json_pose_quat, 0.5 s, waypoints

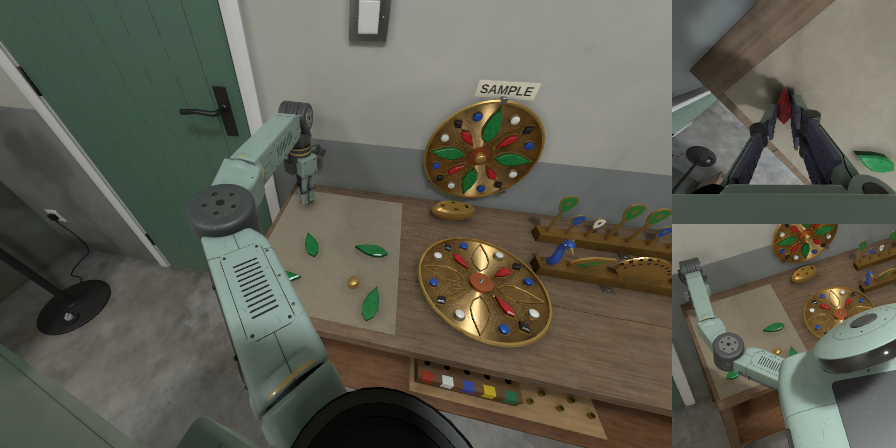R 772 383 812, 0 0 -100, -41 -91 0, 18. Base. Camera 231 33 1306, 65 29 -70, 41 -91 0
{"arm": {"position": [0.772, 0.383, 0.812], "rotation": [0.001, 0.978, -0.207, 0.000], "gripper": 0.018}, "base": [0.000, 0.000, 0.000]}

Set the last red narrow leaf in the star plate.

{"arm": {"position": [0.760, 0.348, 0.834], "rotation": [0.000, 0.976, -0.219, 0.000], "gripper": 0.008}}
